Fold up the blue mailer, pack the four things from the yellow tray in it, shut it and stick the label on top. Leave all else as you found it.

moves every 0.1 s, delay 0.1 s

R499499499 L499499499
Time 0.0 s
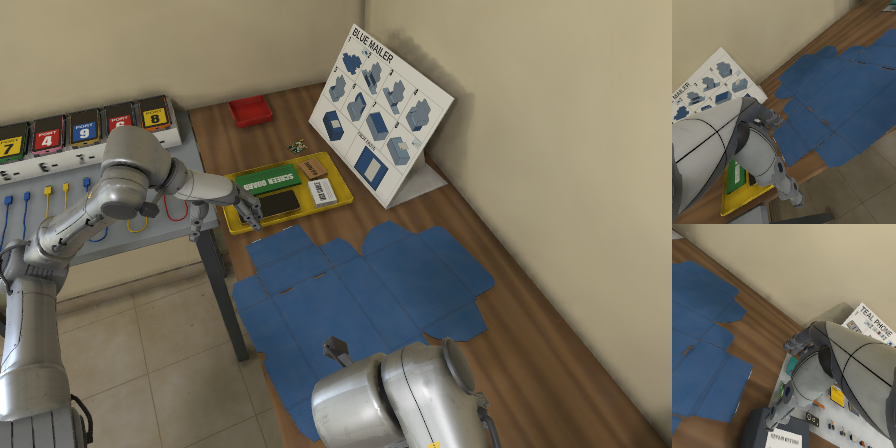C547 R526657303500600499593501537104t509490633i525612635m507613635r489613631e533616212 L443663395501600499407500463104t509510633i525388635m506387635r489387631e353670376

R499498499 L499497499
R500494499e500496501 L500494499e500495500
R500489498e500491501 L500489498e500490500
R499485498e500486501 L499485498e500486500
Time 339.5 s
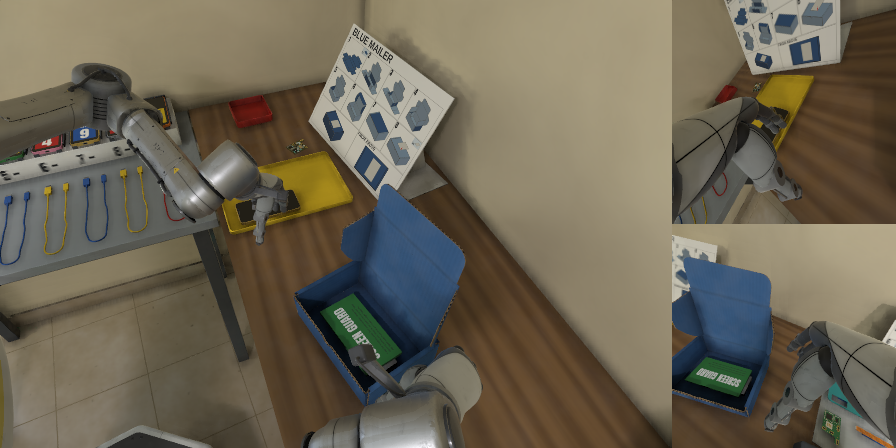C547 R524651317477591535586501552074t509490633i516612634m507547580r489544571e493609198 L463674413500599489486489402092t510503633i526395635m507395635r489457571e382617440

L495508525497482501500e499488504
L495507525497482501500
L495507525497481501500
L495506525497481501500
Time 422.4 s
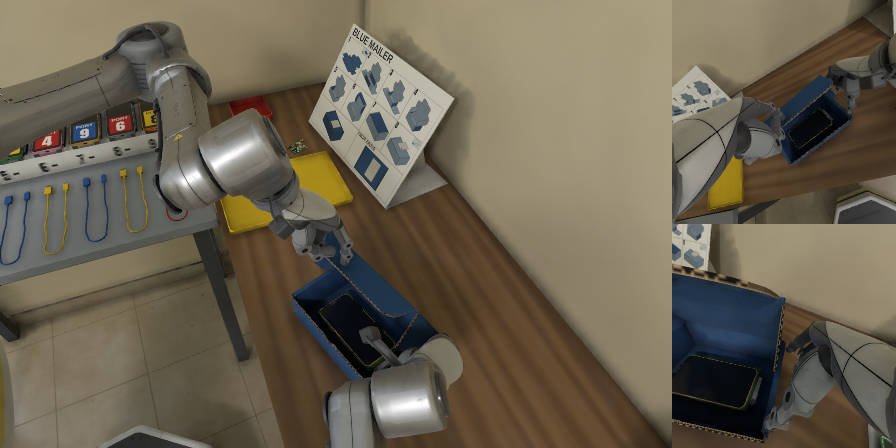C547 R526677335474591533585505552073t509489632i517610635m507547580r489544571e496631218 L485634351479596484421473445000t527414601i531381631m505456570r489459563e424588420

L517485514501494499500
L523480520503495496500
R499505499 L522479527504496493500i500499500
R503493496 L516481534503498490500
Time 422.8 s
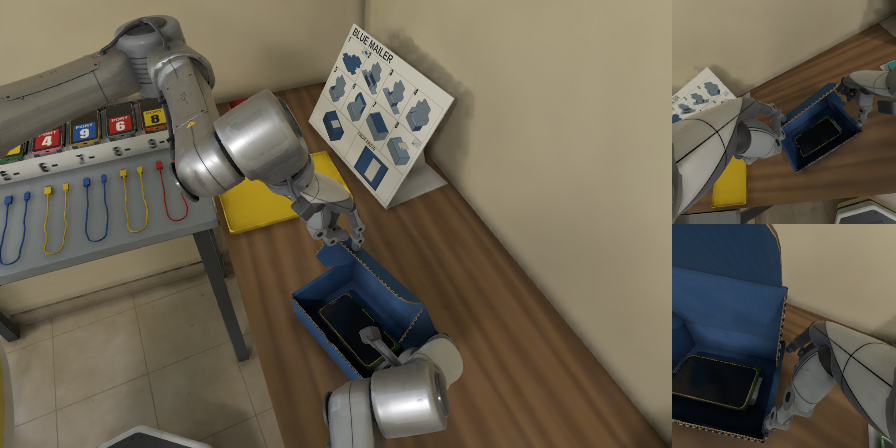C547 R526677335474591533585505552073t509489632i517610635m507547580r489544571e496631218 L493627358484598485424478439000t527414601i532384632m505456570r489459563e424584420

R510481491504499497500 L505487541501499488500i499498499
R519470485509495498500t500500501 L488497547497499486500i499498499
R525467480513491499500t500497500 L475505551492499484500e436522546
R527470479514490500500 L470510552490499484500e427525543
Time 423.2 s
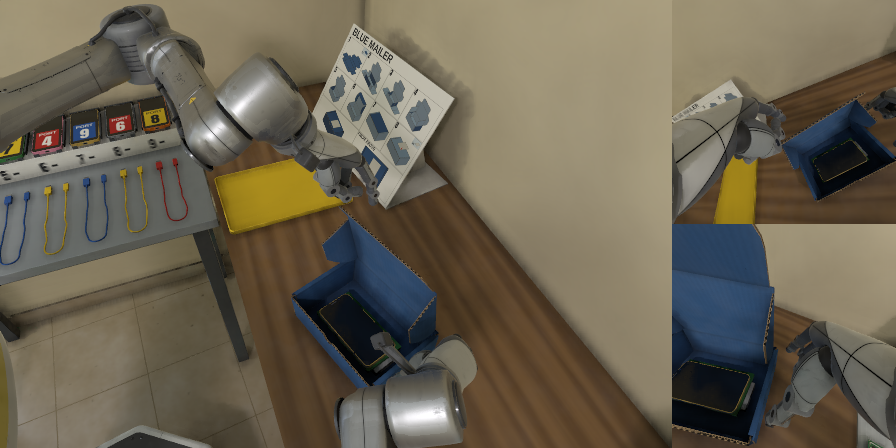C547 R533669331474588539583500556070t509493633i517610635m507547580r489544571e496623210 L494624375501599483422491438000t527414601i531382631m505456570r489459563e406588434

R524475482513492500500t500498500 L472510550491498485500e427525534
R515485489508496500500 L476509543492499487500e434520524
L481507533494499490500
R500499499 L489504518
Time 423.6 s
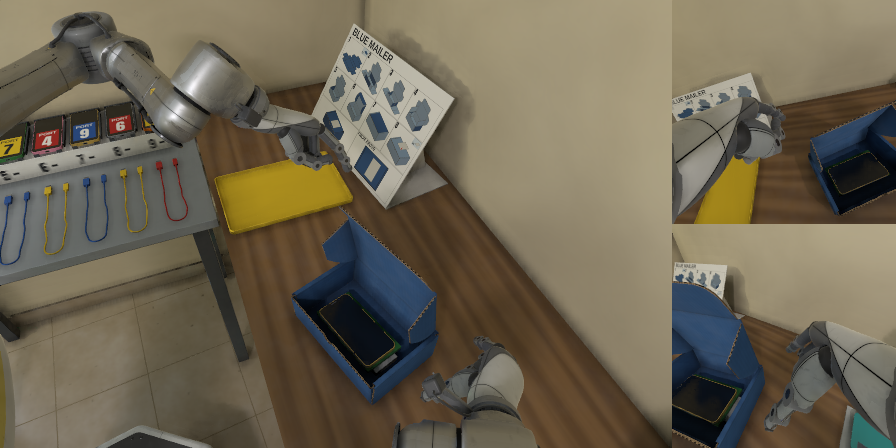C547 R541660325470582549577491563073t509490633i517610635m507547580r489544571e496615205 L484627395522593472422499437000t527414601i531381631m505456570r489459563e378596445

L496501505499500498500
hold
hold
hold
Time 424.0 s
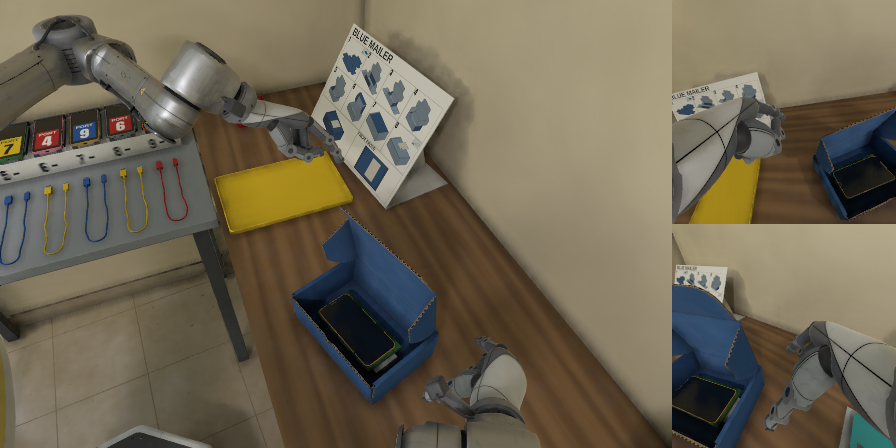C547 R541660325470582549577491563073t509490633i517610635m507547580r489544571e496615205 L483628397525592470422501437000t527414601i531381631m505456570r489459563e376596446

hold
R498499500 L498499499
hold
hold
hold
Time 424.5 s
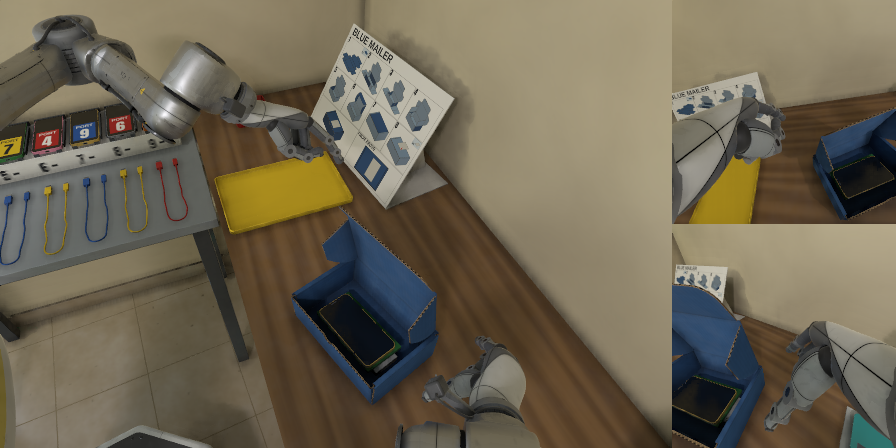C547 R541660325470582549577491563073t509490633i517610635m507547580r489544571e496615205 L483628397525592470422501437000t527414601i531381631m505456570r489459563e376596446

Lt499504505i499500500m501501501
Lt495520520i498502502m500503514r500503509
Lt489551533i496504503m500484548r500498537
Lt485578528i495506503m500454562r499469562
Lt487571513i496505502m501432548r498429556
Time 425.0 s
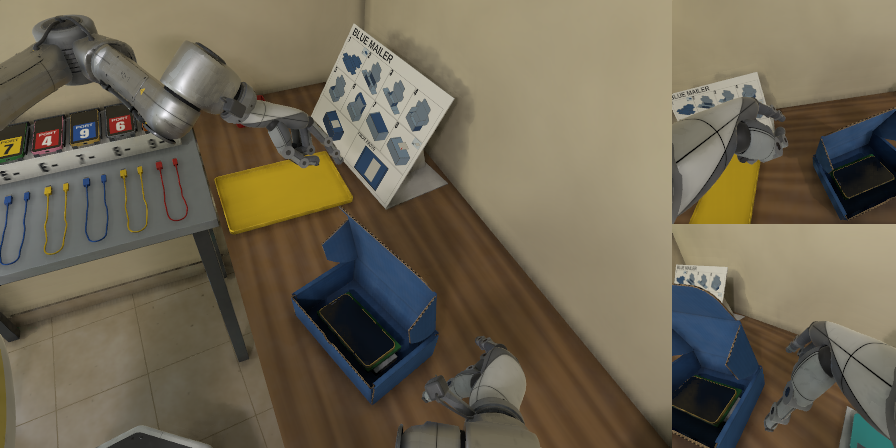C547 R541660325470582549577491563073t509490633i517610635m507547580r489544571e496615205 L483628397525592470422501437011t520446629i528383633m505454603r490463587e376596446

Lt492549499m501446518r499437531
Lt497523496m501472501r501463506
Lm500490499r501485498
Lm500496500r501491499
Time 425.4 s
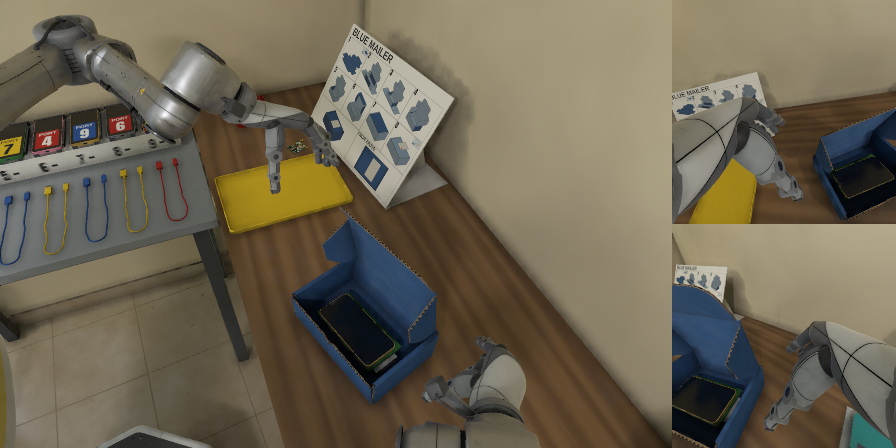C547 R541660325470582549577491563073t509490633i517610635m507547580r489544571e496615205 L483628397525592470422501437104t509508633i525387635m506390635r488395633e376596446

Rm500500502
Ri503502500m499502516r500498508
Ri506502500m498520541r499502531
Ri507502500m499545550r498535556
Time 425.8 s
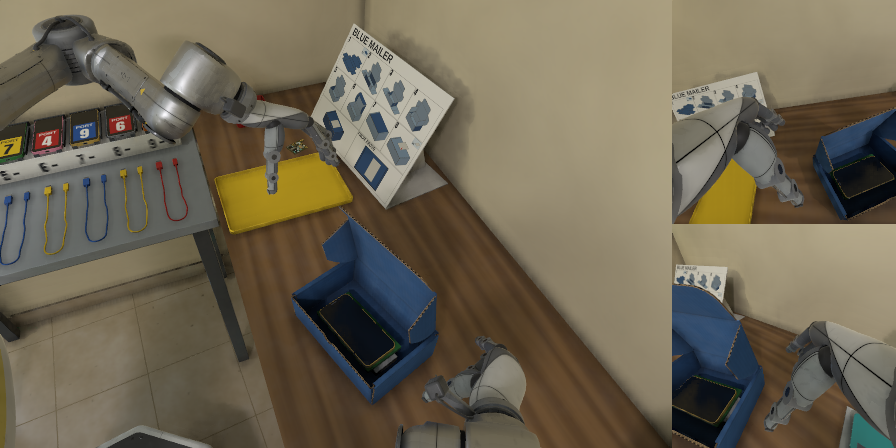C547 R541660325470582549577491563073t509490633i518611635m506547591r489542576e496615205 L483628397525592470422501437104t509510633i525387635m506387635r489387632e376596446

Rm501555536r498565550
Rm502541513r500560527
Ri501500500m501524501r501538504
Rm500513500r501515498
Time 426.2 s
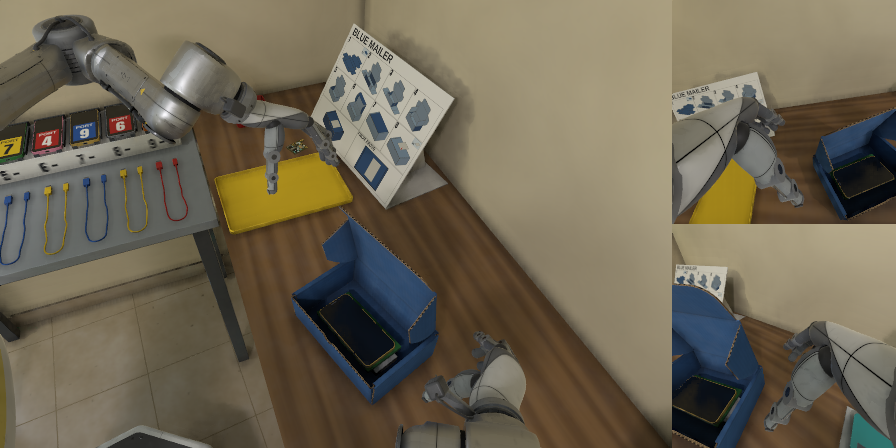C547 R541660325470582549577491563102t509490633i524613635m507603635r488603633e496615205 L483628397525592470422501437104t509510633i525387635m506387635r489387632e376596446

Rm500507500
Rt500502500i500499500m500498500r500502499 L499499500499500500500t500497501i500502501m500501500
R503498502506499502500t501506501i500496501m500493500r500496500 L501507502497500495500t501494501i500505501m500504500r500504500
R509495505513498504500t501509500i500493500m500490500r500492500 L503518504494501489500t501490501i500508501m500508500r500507500
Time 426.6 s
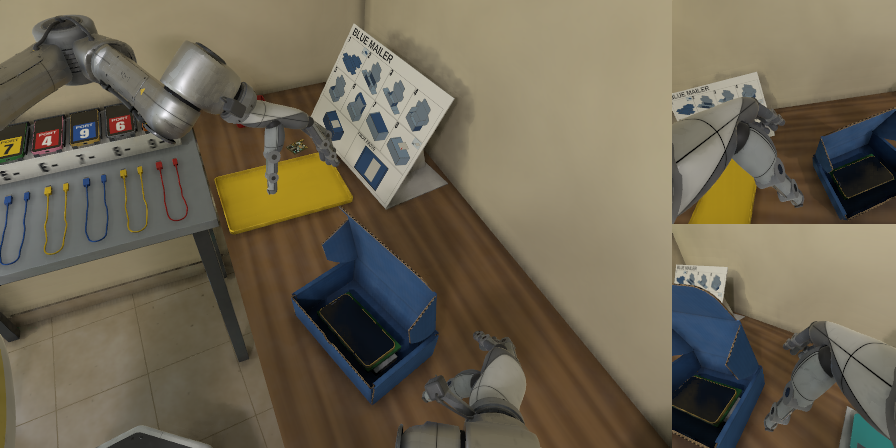C547 R541660325469581549577491563103t509491633i525611635m506610635r488612631e496615205 L483628397525592469422500437104t509509633i525389635m506388635r489387632e374598446

R512494508517498505500t502510500i500491500m500490500r500490500 L504528507492502484500t502489500i500509500m500510500r500510500
R510495511518498506500t502510500i500490500m500489500r500490500 L505532508491502482500t502491499i500504498m500511500r500511500
R502498514516498506500t502510500i500490500m500489500r500489500 L506533506491501481500t501491500m500511500r500511500
R494500517513498507500t502511500i500489500m500489500r500489500 L507533505490501481500t501491500i500503499m500511500r500511500
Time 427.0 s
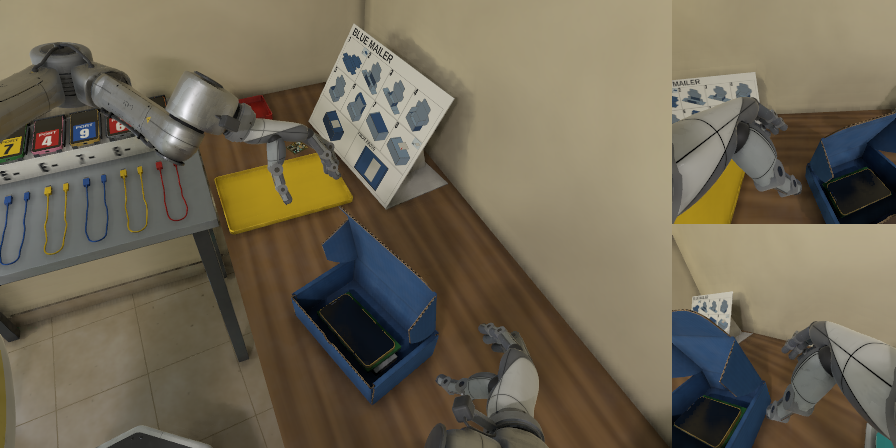C547 R545658330461565566576482562078t511504634i525600635m506597635r488600631e496621208 L486639400543580459422511438079t511496634i525401636m506400635r489400632e363617444

R488502518510498507500t502511500i500489500m500489500r500489500 L509533499489502483500t502490500i500506500m500511500r500510500
R486503518509498506500t502511500i500489500m500489500r500489500 L513533492487503484500t502490500i500509500m500510500r500511500
R489502512506499504500t502510500i500489500m500495500r500489500 L516530486486503486500t502490500i500510500m500511500r500511500
Rt500502500i500495500m500495500r500495500 L517527484486503487500t501492500i500511500m500505500r500505500
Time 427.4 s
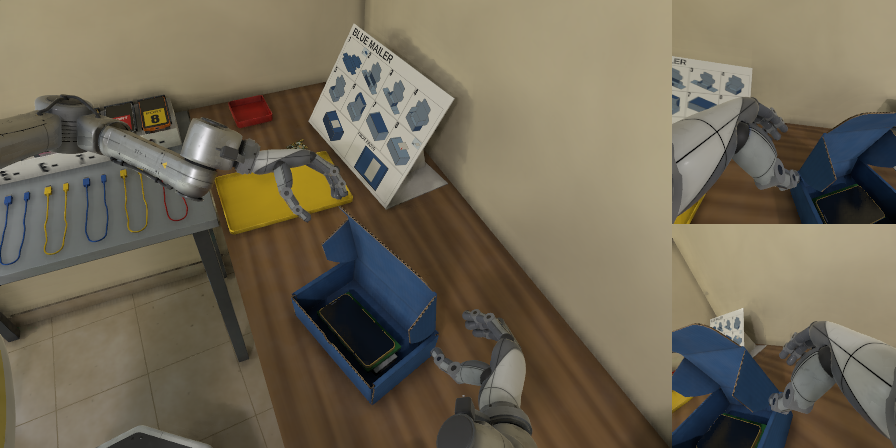C547 R540658338454550573576479562051t513517634i525586636m506583635r488586631e494631213 L491651398558560445423518439057t513484634i525408635m506414635r489413632e359641435

R498499500t500502500i500495500r500496500 L512518488490502491500t500498500i500511500m500505500r500505500
Rt500498500i500499500m501500500 Lt500498500i500505500
Rt500510499i500493499m500498499 Li500504500
Rt500501500i500499500m500499500 Lt500495499i500503499m500502499
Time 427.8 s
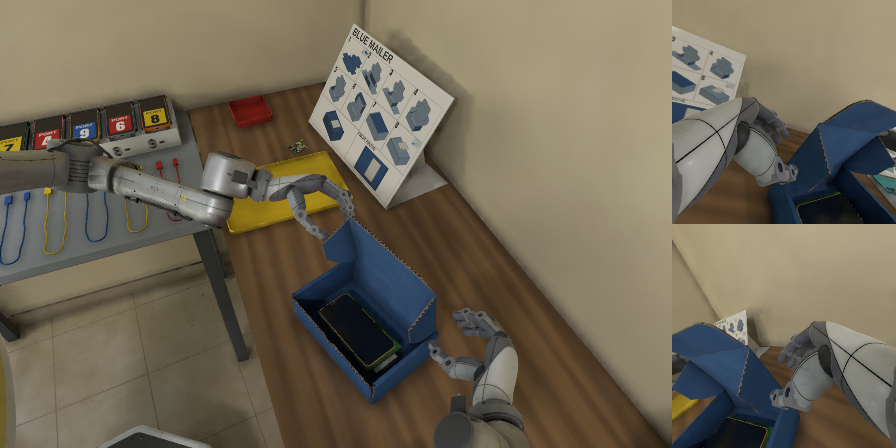C547 R540658338454549574576480562045t514520634i525580635m507581635r488580631e494631213 L496657394562548438423519439044t514479634i525419636m506420635r489420632e360651428

Rt500502500i500498500 Lt500501500i500501500m500501500
Rt500498501i500502501 Lt500499500i500502500
Ri500501500 Lt500501500i500500501
L499499499
hold
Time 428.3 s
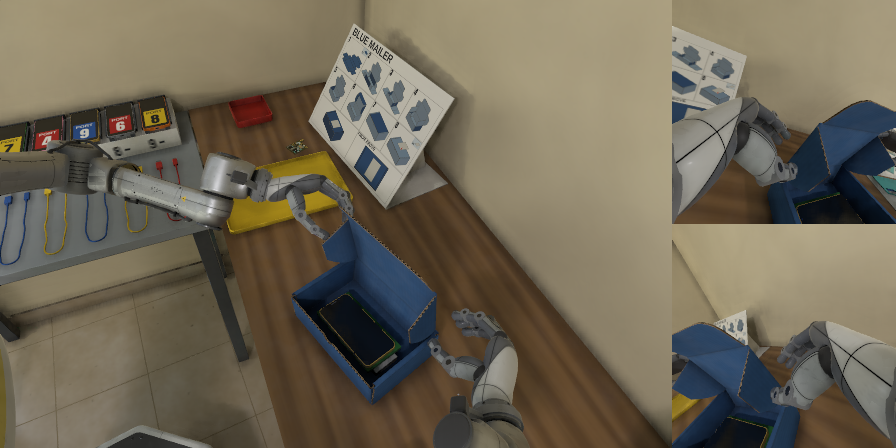C547 R540658338454549574576480562040t514522634i525579635m507579635r488580631e494631213 L496657394562548438423519439040t514477634i525421636m506421635r489420632e360651428

L500499498e503498501
Le503498502
R499499500
L499499500
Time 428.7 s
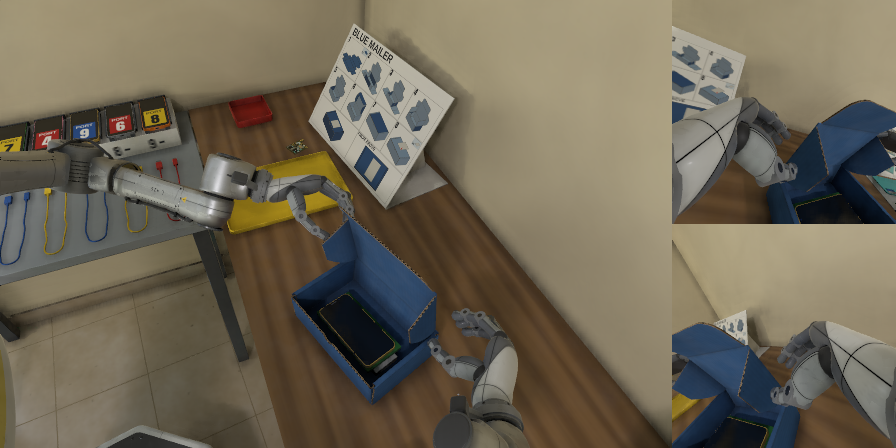C547 R540659338454549574576480562040t514522634i525579635m507579635r488580631e494631213 L496657394562548438423519438040t514477634i525421636m506421635r489420632e360651429

hold
R497499502 L500499498
R491498510500499500500e504496506 L506499491
R486498517 L511499484
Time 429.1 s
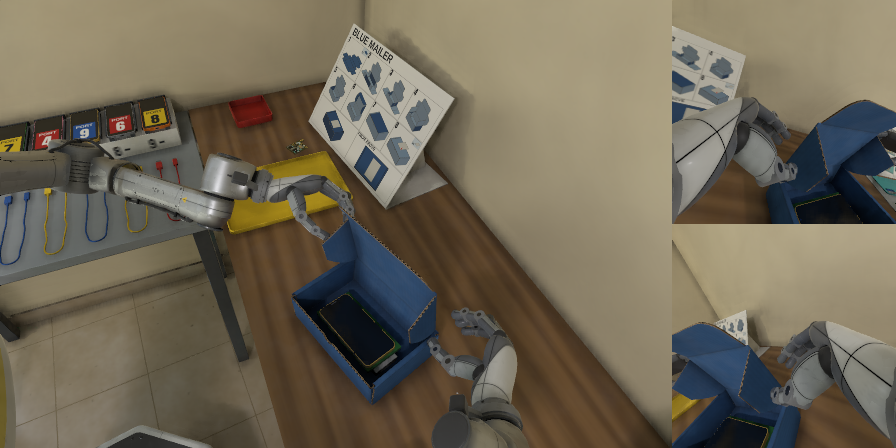C547 R538658340453549573576480562040t514522634i525579635m507579635r488580631e495630214 L497657392562548438423519439040t514477634i525421636m506421635r489420632e362651428

R484498518 L513498482
R483499517 L512499481
R482499516 L511499479t500500501
R484500514e508489508 L509499481
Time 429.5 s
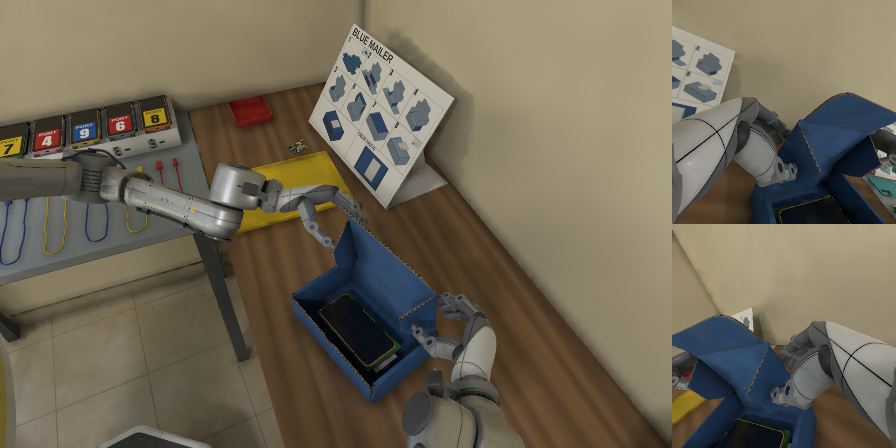C547 R532658347453550573575480562040t514522634i525579635m507579635r488580631e498626216 L503657384562548438423519439040t514477634i525421636m506421635r489420632e369655423

R490500508e505492505 L505499488
R495499503e502498503 Li500500499
hold
hold
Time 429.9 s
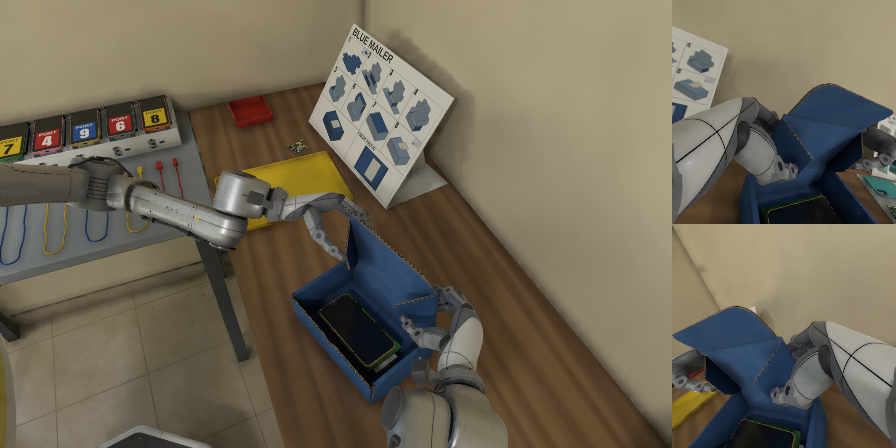C547 R530659349453549573576480562040t514522634i525579635m507579635r488580631e499624217 L504657381562548438423519439040t514478635i525421635m506421635r489420632e371657422

Rt500500499 Lt500501500
hold
L499499501
hold
hold
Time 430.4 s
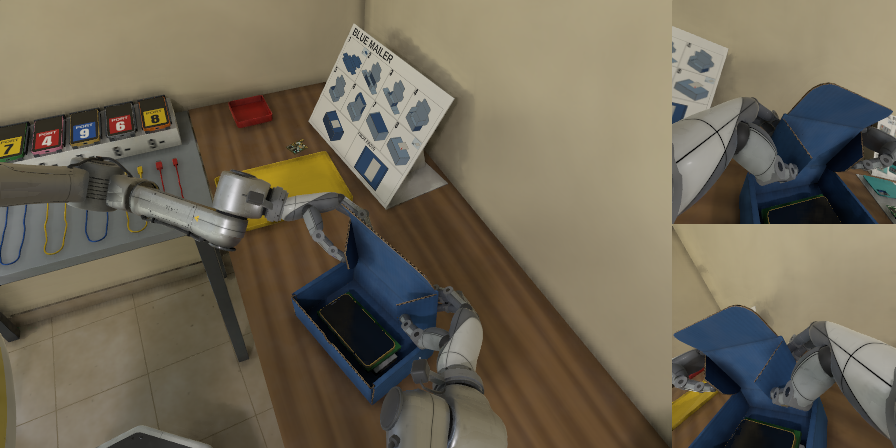C547 R530659349453549573576480562041t514522633i525579635m507579635r488580631e499624217 L504657382562548438423519439042t514479634i525421635m506421635r489420632e371657422

R498498503t500498500r500499500 L502499499t500499499m500501500r500502500
R497498507i500496500m500496500r500496500 L505499498t500498500i500503501m500504500r500505500
R497498509t500499501i500495500m500495500r500495500 L507499498t500499500m500505500r500506500
R497498508t500499501m500495500r500495500e499509508 L507499498i500505500m500505500r500506500
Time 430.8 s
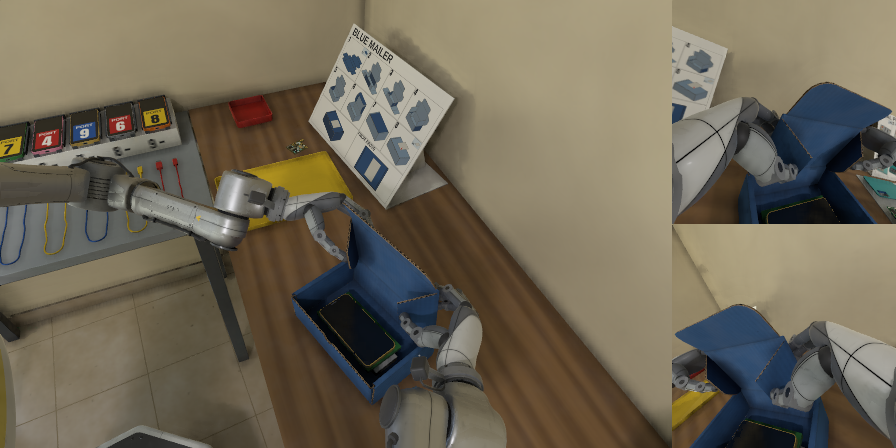C547 R529658351453550573575480562040t514521633i525577635m507577635r488578631e500624219 L506657381562548438423519439039t514478634i525422636m506424635r489423632e373657421

R498498507i500495500m500495500r500495500e498512508 L506498498i500506500m500505500r500506500
R499498507i500495500m500495500r500495500e498512508 L506498498i500507500m500505500r500506500
R499498505i500495500m500495500r500495500 L505499498i500506500m500505500r500506500
R498499504i500495500m500495500r500495500 L503499499i500507500m500505500r500506500
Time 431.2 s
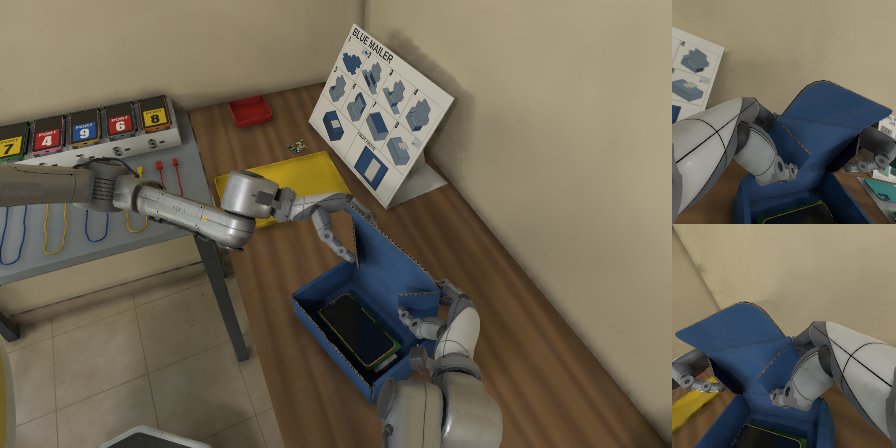C547 R530658354453549573575480562035t513520634i525571635m506571635r488571631e499628221 L509656381562548438423519439033t514478634i525430636m506430635r489431632e376656421

R498499502i500498500m500495500r500495500 Li500506500m500505500r500506500
Ri500501500m500498500r500495500 Li500506500m500505500r500506499
Rt501512498i500496499m500499499r500496500 Lm500505500r500506499
Rt502521496i499491497m500498498 Li500501500m500505500r500501499
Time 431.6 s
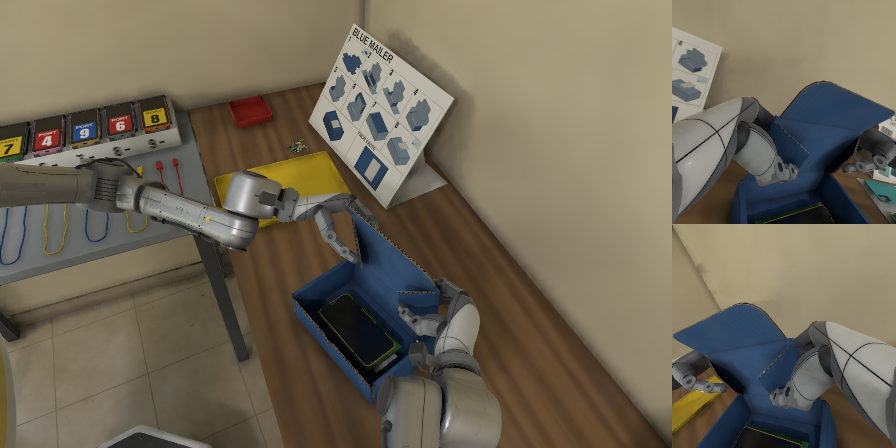C547 R530658355453550573575480562033t513519634i525569635m506567636r488566632e499628221 L510656380562548438423519439028t514479635i525436636m506436636r489437632e376656421

Rt502526494i499487496m500495498r500496499 Lm500503500
Rt501518495r500495498 Lt501486498i499507498m500501499r500501499
Rt499511497i499488497m500494499r500494498 Lt502477495i498511496m500503497
Rt498506499i498489497m500495499r500498500 Lt503473493i498514494m500506496r500502499
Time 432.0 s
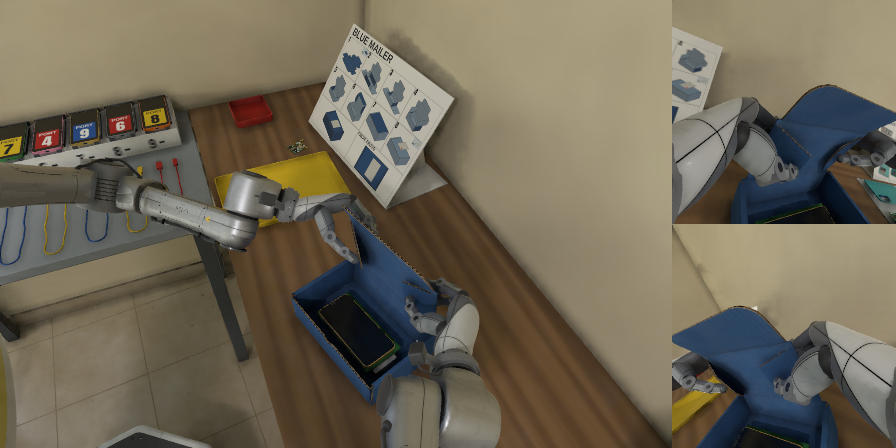C547 R529658355453549573576480562006t517539631i524561633m506562633r488561630e499628221 L510656380562548438423519439020t514475634i525439635m506438635r489438631e376657420

Rt497502500i499492498m500497500 Lt501482495i498513495
Rt498505499i499493498m500497500 Lt499489497i498514495m500506499
Rt498507498i499493498 Lt499488497
Rt498508498i499493498m500497500r500499500 Lt499487496i498514495m500506499
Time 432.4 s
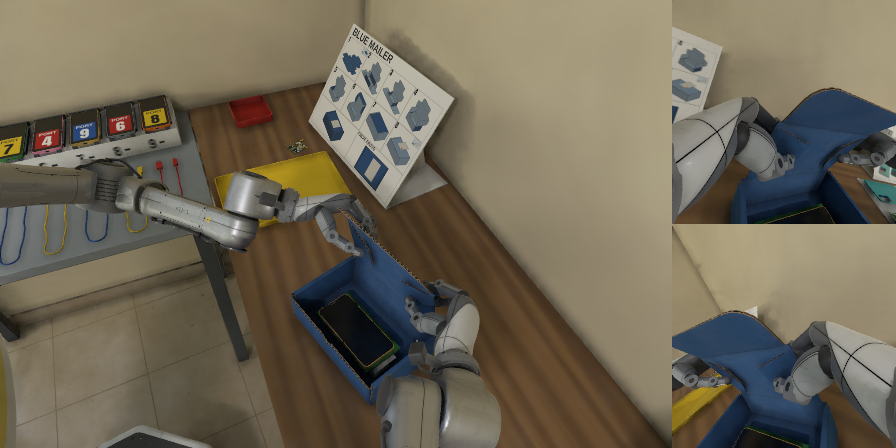C547 R529658355453549573576480562006t516537632i524558634m507559634r488560631e499628221 L510656380562548438423519438005t516464632i524444634m506443634r489440630e376657420

Rt498509498i499493498m500497500 Lt499484495i498514495m500506498
Rt499505499i500496499m500499500 Lt499492498i499507498m500503499
R499499500500501500500t500500499i500501500m500501500r500501500 L499499500t500499500i499499500m500499500
R500499499t500500499 L498499501t500500499r500499500
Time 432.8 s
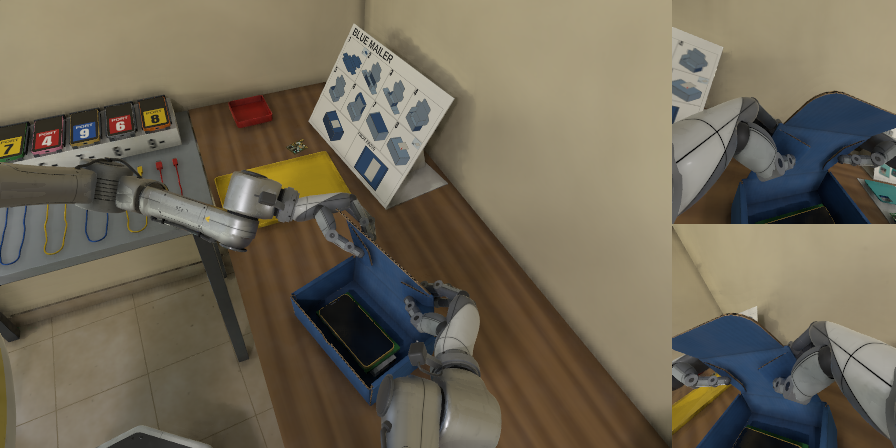C547 R530658355453549573576480562006t516536633i525557634m507558635r488559631e499628221 L509656381562548438423519438005t516465633i526445635m507444634r489440630e376656421

R500499496t500500499i500502499m500502499r500502500 L495500502t500500499i499498499m500498499
R500499492t500499500r500502500 L492500503t500501499r500498500
R500499489i500501500m500502500r500502500 L489500504i499500499m500499499r500498500
R503499486t499497500i500505500m500505500r500505500 L487500508t499503500i499496499m499496499r500494500
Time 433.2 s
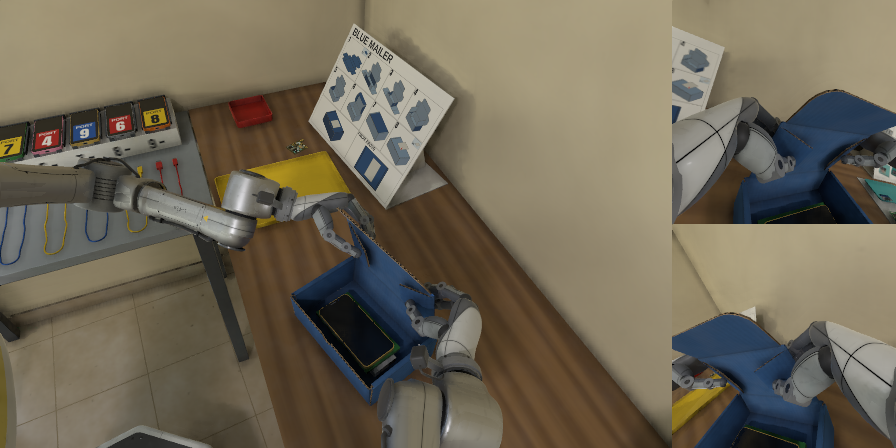C547 R530658352454549574576480562012t516533633i525560634m507561634r488562631e498627219 L508657382562548438423519438012t516468633i525441635m507440634r489438630e373656421

R508499483t498491501i500514501m500512500r500513500 L485500513t499508501i500487500m499489500r500489501e485492510
R511499481t498486501i500520500m499514499r500512500 L483500518t498513501i500482499m499486500r500488501
R513499479t498486501i500515501m500514501r500513500 L482500520t497516501i500479499m500481500r500488501
R513499480t499494500i500506500m500508501 L483499518t499507501i500490501m500490501
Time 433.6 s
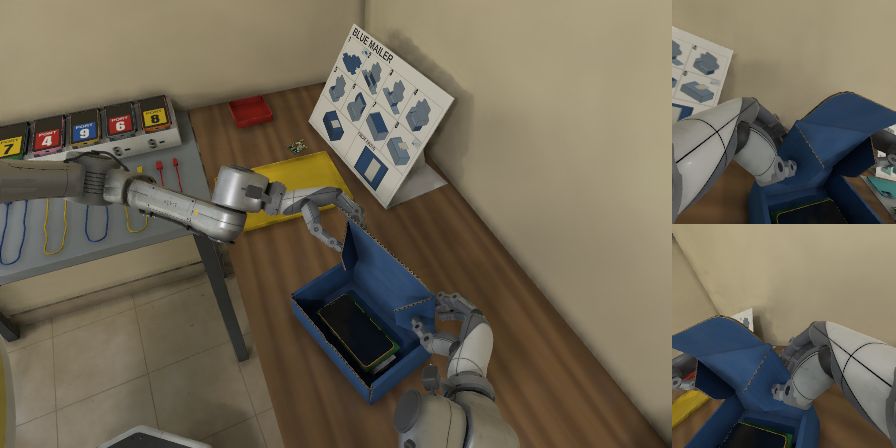C547 R535658345454549574576480561038t514522634i525577635m506574634r488574631e496628215 L501657388562548438423519438036t514478634i524426634m506427634r489427631e365653426

R511498484t500501500m500503501 L486499515t500500501i500498501m500496501
R507498490i500499500 L491499510t501496500r500498500
R503499496t501504500 L496499505t501496500
Lt501497500
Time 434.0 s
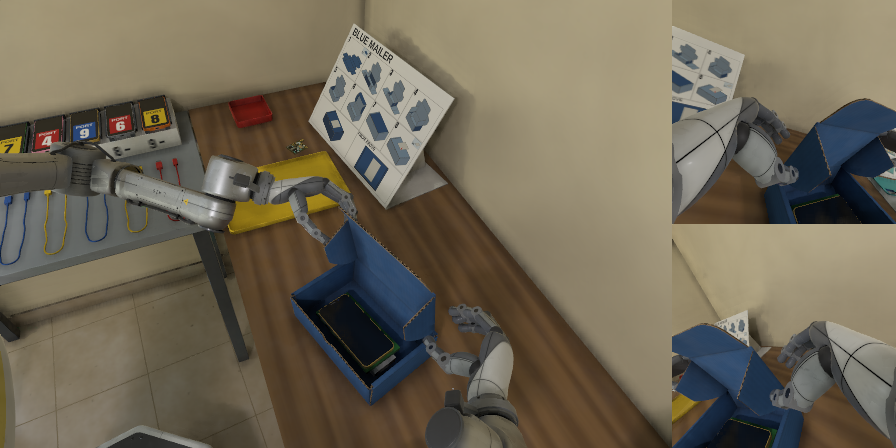C547 R539658339454549574576480562043t514520634i525580635m506580635r488580631e495630213 L497657393562548438423519438045t513481634i524420635m506420635r489421631e361651428

Lt501497500
hold
Lt501496500i501496501
Lt504478499i502478500m501486503r500495501
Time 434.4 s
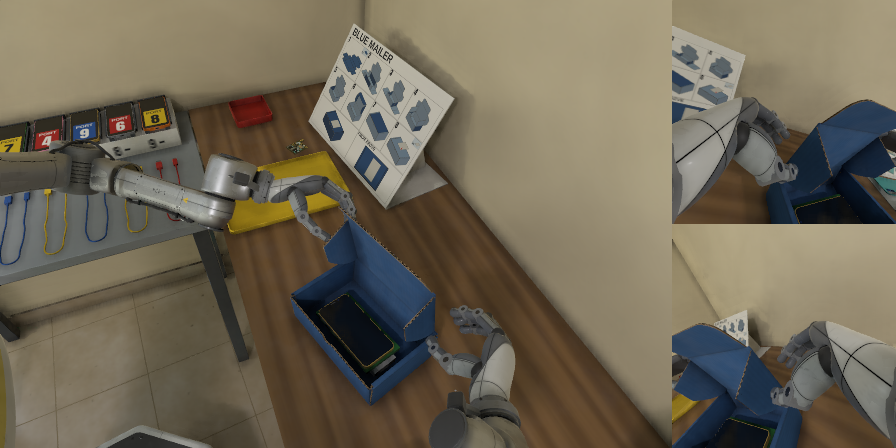C547 R539658339454549574576480562041t514522634i525579635m506579635r488580631e495630213 L497657393562548438423519439042t514478634i524420635m506420635r489420631e361651428

Lt510448489i503455492m500459502r499477501
Lt514431475i503438475m499438491r496454495
Lt513441469i502453475m498437477r494441482
Lt508465476i501474482m498461480r494454479
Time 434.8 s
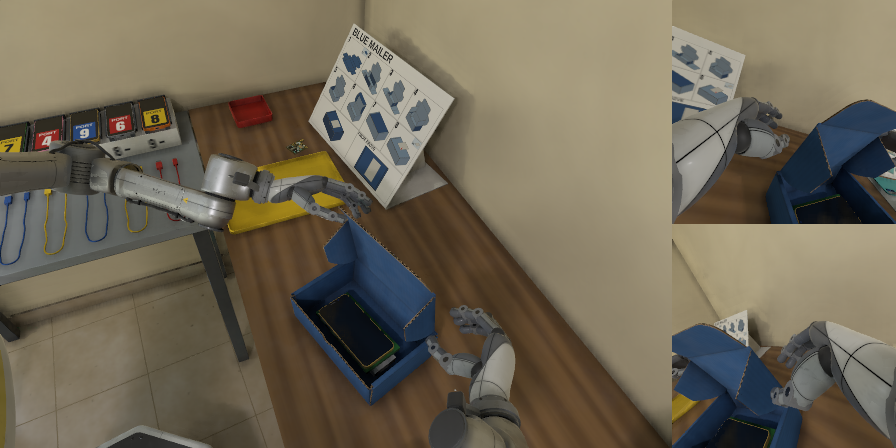C547 R539658339454549574576480562041t514522634i525579635m506579635r488580631e495630213 L497657393562548438423519439038t527411615i528357616m505358629r485374627e361651428

Lt503488490i500491491m499483487
Li500498498m500498498
Lt499503502i501507506m500522513r500509507
Lt499507500i502517514m500582514r503552519
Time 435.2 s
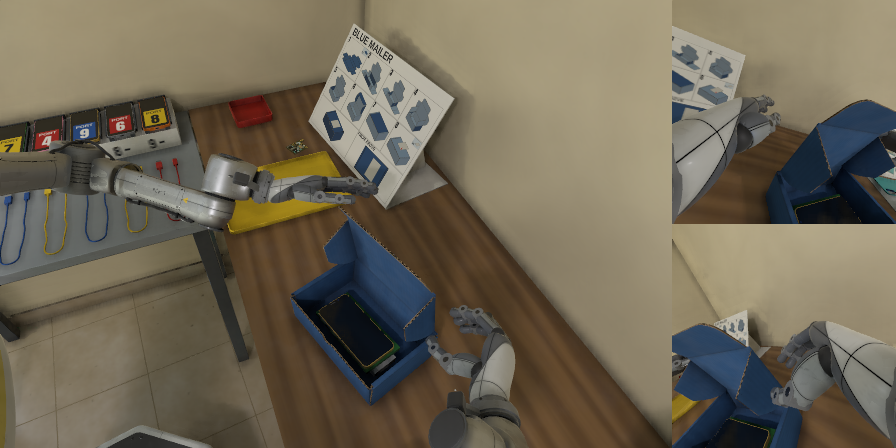C547 R539658339454549574576480562041t514522634i525579635m506579635r488580631e495630213 L497657393562548438423519439035t529399605i529350610m505347621r482352613e361651428

Lt498512498i503524517m501610473r506599494
Lt498512498i502524515m501584437r507593450
Lt498510500r508553437
Lt499505500i500508504r503512460
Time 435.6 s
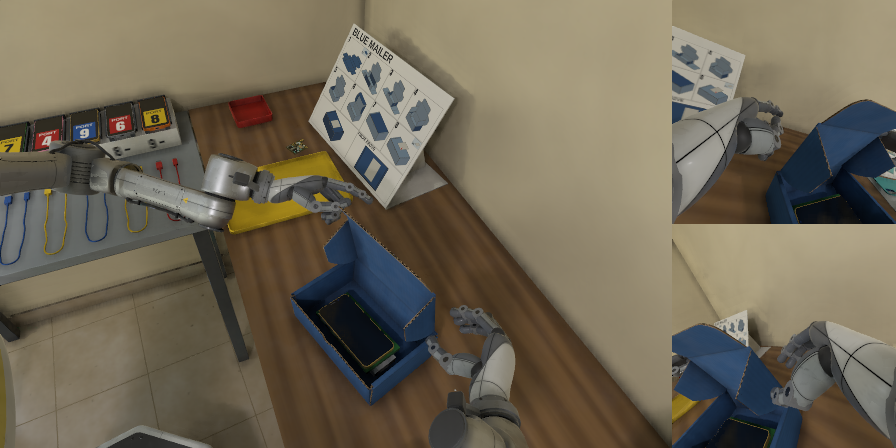C547 R539658339454549574576480562041t514522634i525579635m506579635r488580631e495630213 L497657393562548438423519439000t528412603i531378630m505457577r490460579e361651428

Lt500502499i500503501r499501488
Lt500501499m501500498r500499494
Rt500499501i500501501m500499500 Lt500501501m501500498
Rt498492502i498510502m499490496r500494498 Lt500501500
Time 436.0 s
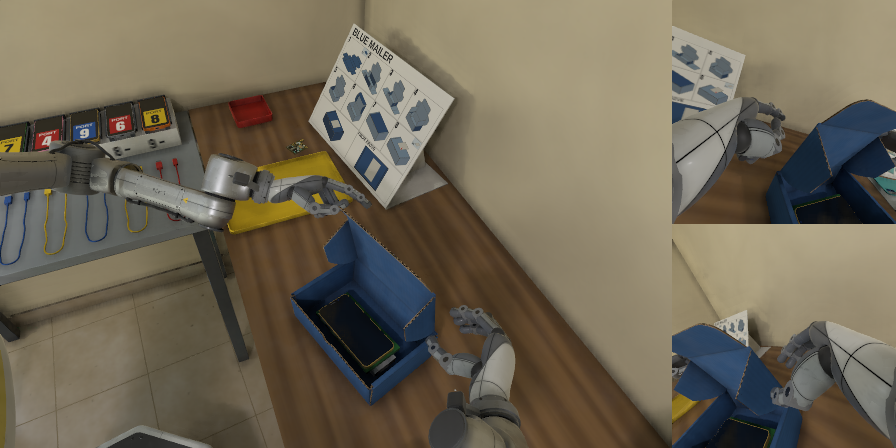C547 R539658339454549574576480562041t514522634i525580635m506579635r488580631e495630213 L497657393562548438423519439000t527414602i531381631m506456571r490459565e361651428

Rt497481502i495521502m499476478r500477486
Rt496475500i494524500m500470458r500465464
Rt497476497i494522497m501480453r500471448
Ri496512497r501489460 Lm500500498
